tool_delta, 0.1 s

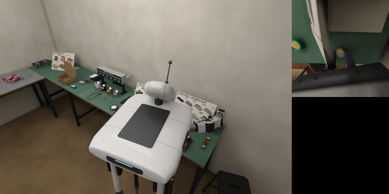R 689 1221 1178, 1 100 -1, 38 0 93, 27. Base. Camera 1247, 0 57 82, 100 0 0

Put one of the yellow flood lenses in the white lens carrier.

R501488480499501495473 B500500500
